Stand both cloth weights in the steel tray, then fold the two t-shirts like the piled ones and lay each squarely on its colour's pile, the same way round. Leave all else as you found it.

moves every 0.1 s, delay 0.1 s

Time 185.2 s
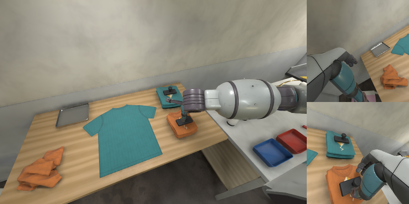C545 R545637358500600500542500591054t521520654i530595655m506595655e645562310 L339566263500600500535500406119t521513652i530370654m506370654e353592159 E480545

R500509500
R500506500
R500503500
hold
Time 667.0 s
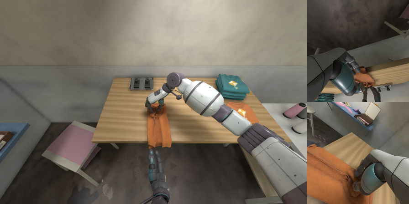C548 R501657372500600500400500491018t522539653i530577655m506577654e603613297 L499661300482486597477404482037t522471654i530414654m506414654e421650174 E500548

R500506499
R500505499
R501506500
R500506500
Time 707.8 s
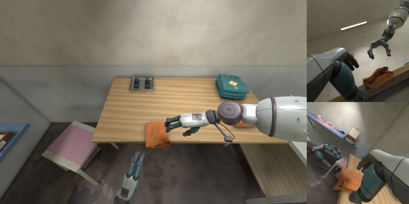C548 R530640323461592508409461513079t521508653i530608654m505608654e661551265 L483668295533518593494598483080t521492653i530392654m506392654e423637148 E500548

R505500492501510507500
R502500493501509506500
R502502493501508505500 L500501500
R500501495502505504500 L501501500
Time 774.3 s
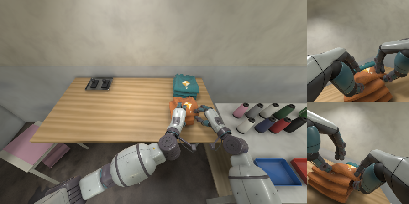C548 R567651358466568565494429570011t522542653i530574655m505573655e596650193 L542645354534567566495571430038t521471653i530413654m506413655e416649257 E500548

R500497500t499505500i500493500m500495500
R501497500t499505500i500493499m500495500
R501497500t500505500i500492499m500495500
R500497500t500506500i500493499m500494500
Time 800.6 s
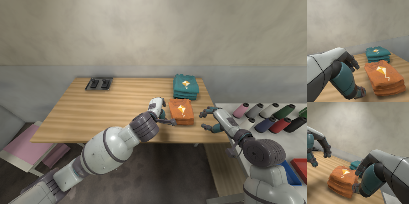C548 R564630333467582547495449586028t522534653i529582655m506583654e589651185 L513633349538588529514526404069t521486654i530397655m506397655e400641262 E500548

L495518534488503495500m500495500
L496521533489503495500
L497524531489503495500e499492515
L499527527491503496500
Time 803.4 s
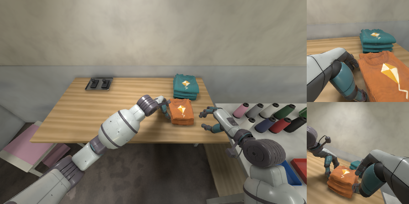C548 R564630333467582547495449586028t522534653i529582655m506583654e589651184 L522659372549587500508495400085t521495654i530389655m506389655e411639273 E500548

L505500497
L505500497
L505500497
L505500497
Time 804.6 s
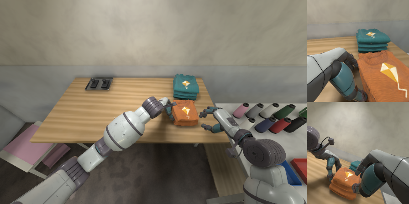C548 R564630333467582547495449586028t522534653i529582655m506583654e589651184 L528659369549587500508495400086t521495653i530389654m506389655e415641272 E500548

hold
L501500499
L501500500i500500501
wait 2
L491499500t500499500i500503500m500502500
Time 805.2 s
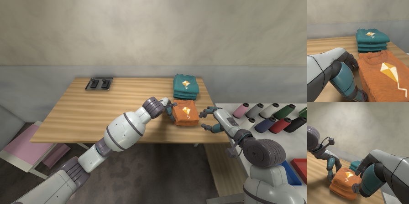C548 R564630333467582547495449586028t522534653i529582655m506583654e589651184 L528659368549587500508495400086t521495653i530388655m506389655e415641272 E500548

L483496500t500495500i500507500m500506500e484496498
L483485499500500503500t500492500i500510500m500509500e486492506
L488473499500501507500t500490500i500511500m500511500e493488515
L495466497501502509500t500490500i500511500m500511500e500486522
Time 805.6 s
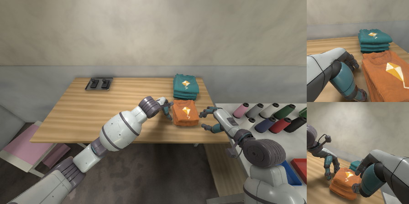C548 R564630333467582547495449586028t522534653i529582655m506583654e589651184 L523655368547588500508496400073t521489654i530397655m506396655e411638274 E500548

L501464497501502510500t500491500i500511500m500511500e505485526
L510466496500502511500t500491500i500511500m500511500e516484532
L519468497500503513500t500491500i500511500m500511500
L528474498500503513500t500490500i500511500m500511500
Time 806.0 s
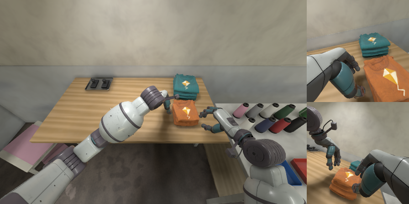C548 R564630333467582547495449586028t522534653i529582655m506583654e589651185 L523642367535594500507498400051t521480654i529409655m506408655e413633283 E500548

L534479498500503512500t500490500i500506500m500506500
L538487498500503513500t500489500i500505500m500505500
L538494499501502513500t501491498i500508498m500505499
L535502498501502512500t500500499i500502500m500502500e538485520
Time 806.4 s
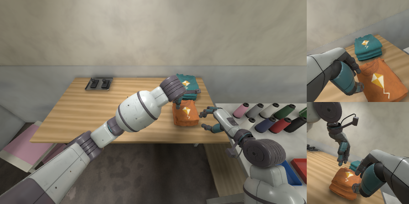C548 R564630333467582547495449586028t522534653i529582655m506583654e589651185 L537633366515599500502499400026t521466654i529420655m506419655e435625299 E500548

L529508499500501510500t500499500e531488514
L521510500500501507500t500495499i500502499m500502499e523493508
L514509500500501504500t501484496i500509497m500505498e515497504
L507505499t500500501i500499500m500499500
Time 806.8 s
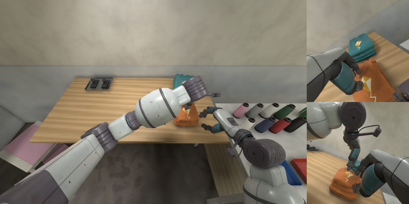C548 R564630333467582547495449586028t522534653i529582655m506583654e589651184 L548636365501600499501499400018t522461652i529424654m506422654e445621304 E500548

L502501500m500498501
L500500500500500500500t499508502m500497501
hold
Lt500501500
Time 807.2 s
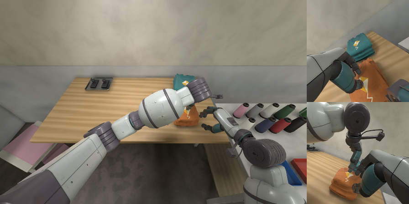C548 R564630333467582547495449586028t522534653i529582655m506583654e589651185 L549637365500600499501499400020t521462653i529422654m506421654e446621304 E500548

L500502500
L500505500
L500506500
L500506500
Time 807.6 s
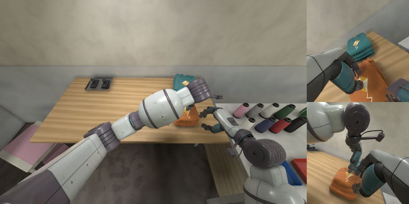C548 R564630333467582547495449586028t522534653i529582655m506583654e589651184 L549638365500600499501499400022t521463653i529422654m506421654e446622303 E500548

L500506500
L500506500
L500506500
L500506500
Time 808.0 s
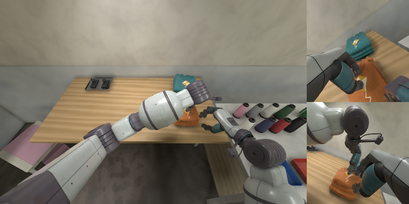C548 R564630333467582547495449586028t522534653i529582655m506583654e589651184 L549641365500600499501499400022t521463653i529422654m506421654e446623302 E500548

L500506500
L500505500
L500505499
L500506500
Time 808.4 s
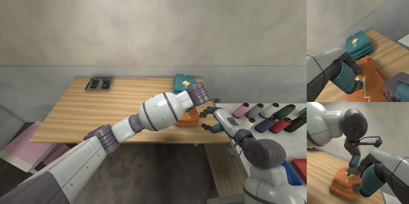C548 R564630333467582547495449586028t522534653i529582655m506583654e589651184 L549643365500600499501499400022t521463653i529422654m506421654e445623302 E500548

L500506500
L500506500
L500506500
L499506500
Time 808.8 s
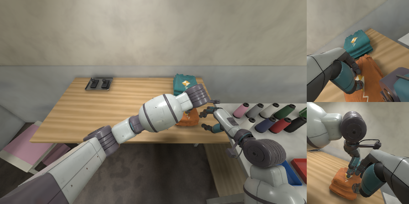C548 R564630333467582547495449586028t522534653i529582655m506583654e589651184 L549646365500600499501499400022t521463653i529422654m506421654e445624301 E500548

L499506500i500499500
L500506500
L500499500
Li501499501
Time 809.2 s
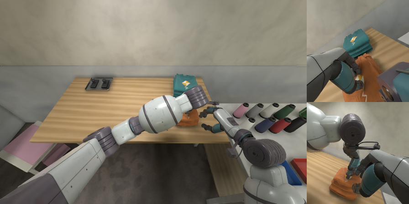C548 R564630333467582547495449586028t522534653i529582655m506583654e589651185 L549647365500600500500500400021t521463653i529422654m506421654e445625300 E500548

Lt500501500
hold
Li500499500
hold
L500500500
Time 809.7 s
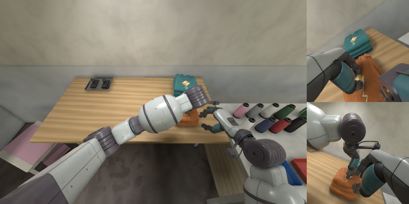C548 R564630333467582547495449586028t522534653i529582655m506583654e589651185 L549646365500600499501499400022t521463653i530421655m506421654e445625300 E500548

L500495500
L500488500501500500500
L499480500503501500500
L497477498505502500500
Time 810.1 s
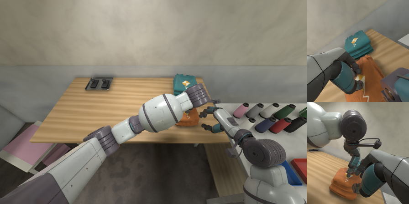C548 R564630333467582547495449586028t522534653i529582655m506583654e589651184 L549643365500600501500501400022t521463653i530420655m506421654e445624301 E500548

L492478495507502500500i500501500
L487481492508502500500e481497502
L482484490508503500500e476498500
L480488490507503500500e474500498
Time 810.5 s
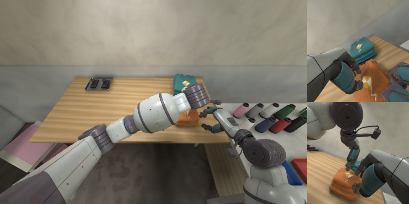C548 R564630333467582547495449586028t522534653i529582655m506583654e589651184 L544633363501599513496513401022t521463653i530421655m506421654e437622302 E500548

L482492490505502500500e477501496
L484494491504501500500e481501495
L487496493503501500500e484501496
L491499495502501500500e489501497
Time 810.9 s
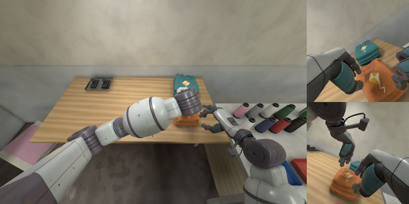C548 R564630333467582547495449586028t522534653i529582655m506583654e589651184 L537630359501598520494520402022t521463653i530421655m506421654e428623300 E500548

L495499498
hold
hold
hold
R503498501501500499500t500498500i500502500m500502500 L491498500502500500500t500502500i500498500m500498500
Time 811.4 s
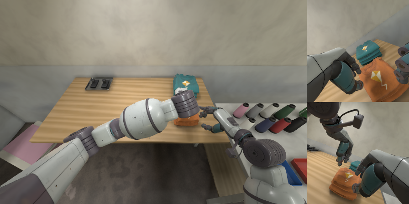C548 R564630333467582547495449586028t522534653i529582655m506583654e589651184 L535630358501598521493521402022t521463653i530421655m506421654e427623299 E500548

R507495503501501498500t500494500i500506500m500505500 L481496499504501500500t500506500i500494500m500494500
R510493504501502497500t500491500i500509500m500509500 L470495497506502499500t500509500i500491500m500491500
R512492505502502496500t500489500i500510500m500510500 L463494496507502499500t500510500i500489500m500489500e456496488
R514492507503502495500t500489500i500511500m500511500 L459495496508502499500t500511500i500489500m500489500e451494485
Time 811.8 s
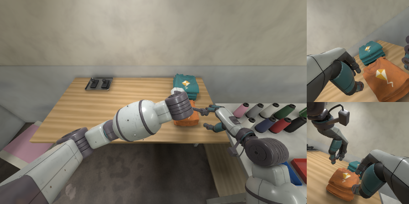C548 R567627334470582549495448585042t521527653i529590655m506590655e591651186 L526628358503596528492528404036t521470653i530414655m506414654e413623295 E500548

R515492508503502495500t500489500i500511500m500511500 L460495496508503499500t500511500i500489500m500489500e451494482
R516493508502502496500t500491500i500509500m500509500 L461498495507503500500t500512500i500489500m500489500e452494478
R516493508502502496500 L460499495507502500500t500509500i500492500m500492500e452492476
R516493508502502496500 L460500494507502499500e452491472
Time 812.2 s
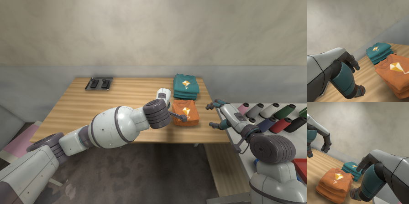C548 R574624338477582553494445583067t521514653i529602655m506602655e594650190 L509626356504592539488539409064t521484653i530400655m506400654e392620286 E500548

R516494508502502496500 L460502493507502499500e452490470
R517494510502502496500 L460501493507501499500e454487468
R517495511502502496500 L461502492507501499500e456486467
R515496510502502497500 L465503492507501499500e460485468
